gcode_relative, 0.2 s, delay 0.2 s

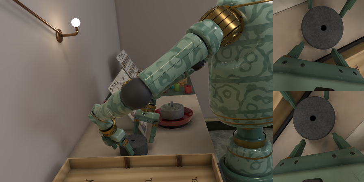R 426 153 46, 7 41 -91, 98 -20 -1, 92. L 450 279 47, -9 -41 -91, -98 19 1, 92. Base. Camera -172 1045 603, 54 -79 -30, -84 -53 -10

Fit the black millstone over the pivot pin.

T1 G91 G1 X1.3 Y8.6 Z-1.0
T2 G91 G1 X-1.4 Y-7.8 Z-0.7
